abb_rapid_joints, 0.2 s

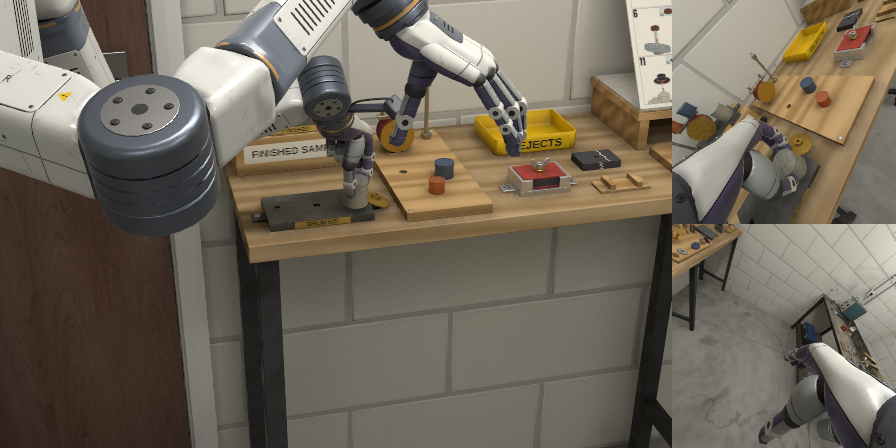R joints 82 25 -69 95 -130 91 -118, 622 -64 343, 0 0 -100, 100 0 0, 96, tips 15 -12 123, 21 106 124, 4 106 125, -13 107 122, -28 104 102. L joints 8 12 7 101 -23 -97 64, 481 426 56, 0 0 -100, -22 -98 0, 33, tips 15 -23 124, 24 -70 125, 6 -70 125, -10 -43 56, -22 -42 51. Torso joints 861. Base. Camera 594 -1068 757, -9 88 -46, 100 9 -2
T_ROB_R: MoveAbsJ [81.6,25.5,-69.2,95.5,-130.0,91.4,-118.2], vmax, fine, tool0;
T_ROB_R: g_MoveTo 96.0;
T_ROB_R: Set_thumb [15.0,-12.0,123.1];
T_ROB_R: Set_index [21.1,105.6,124.2];
T_ROB_R: Set_middle [4.0,106.3,125.3];
T_ROB_R: Set_ring [-12.5,106.7,121.6];
T_ROB_R: Set_little [-28.1,104.4,102.2];
T_ROB_L: MoveAbsJ [8.5,12.4,6.8,101.2,-23.3,-96.8,64.1], vmax, fine, tool0;
T_ROB_L: g_MoveTo 32.5;
T_ROB_L: Set_thumb [15.3,-22.7,124.2];
T_ROB_L: Set_index [23.8,-70.0,125.2];
T_ROB_L: Set_middle [6.4,-70.4,124.9];
T_ROB_L: Set_ring [-10.0,-43.0,55.9];
T_ROB_L: Set_little [-21.9,-41.9,50.8];
Set_torso [860.7];
Set_base [0.0,0.0,0.0];

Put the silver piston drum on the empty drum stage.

T_ROB_R: Set_thumb [14.9,-12.0,123.1];
T_ROB_L: MoveAbsJ [8.1,12.1,6.8,100.8,-23.5,-96.0,64.6], vmax, fine, tool0;
T_ROB_L: g_MoveTo 18.0;
T_ROB_L: Set_thumb [17.2,-44.6,117.7];
T_ROB_L: Set_index [22.8,-58.0,122.3];
T_ROB_L: Set_middle [6.1,-58.6,121.0];
T_ROB_L: Set_ring [-10.2,-43.2,55.8];
T_ROB_L: Set_little [-21.2,-41.1,51.4];
Set_base [0.0,-0.1,0.0];
